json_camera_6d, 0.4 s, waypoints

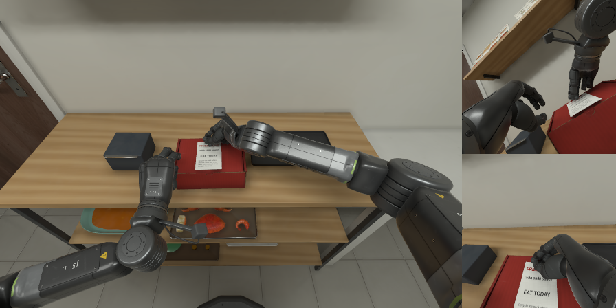R -72 -40 657, -70 40 59, 14 -73 66, 0, tips 17 47 123, 25 52 126, 5 39 117, -11 43 56, -22 42 51. L -147 25 547, -1 -25 97, 0 97 25, 14, tips 15 -32 124, 24 -61 126, 6 -61 125, -10 -40 66, -22 -39 60. Base. Head 0 46. Camera 555, 0 -68 -74
{"right": {"position": [-0.072, -0.040, 0.657], "rotation": [-0.704, -0.545, -0.455, 0.139, -0.734, 0.664], "gripper": 0.000, "thumb": [0.017, 0.047, 0.123], "index": [0.025, 0.052, 0.126], "middle": [0.005, 0.039, 0.117], "ring": [-0.011, 0.043, 0.056], "little": [-0.022, 0.042, 0.051]}, "left": {"position": [-0.147, 0.025, 0.547], "rotation": [1.000, -0.001, 0.007, -0.001, 0.968, 0.252], "gripper": 0.014, "thumb": [0.015, -0.032, 0.124], "index": [0.024, -0.061, 0.126], "middle": [0.006, -0.061, 0.125], "ring": [-0.010, -0.040, 0.066], "little": [-0.022, -0.039, 0.060]}, "base": [0.000, 0.000, 0.000], "head": [0.000, 0.802]}

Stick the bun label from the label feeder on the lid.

{"right": {"position": [-0.071, 0.005, 0.623], "rotation": [-0.704, -0.545, -0.455, 0.138, -0.734, 0.665], "gripper": 0.000, "thumb": [0.017, 0.055, 0.119], "index": [0.022, 0.044, 0.123], "middle": [0.006, 0.045, 0.122], "ring": [-0.011, 0.043, 0.056], "little": [-0.022, 0.042, 0.051]}, "left": {"position": [-0.239, 0.016, 0.527], "rotation": [0.996, 0.069, -0.059, -0.052, 0.967, 0.250], "gripper": 0.014, "thumb": [0.015, -0.032, 0.123], "index": [0.024, -0.061, 0.126], "middle": [0.007, -0.061, 0.125], "ring": [-0.010, -0.040, 0.066], "little": [-0.021, -0.039, 0.059]}, "base": [0.000, 0.000, 0.000], "head": [-0.003, 0.801]}
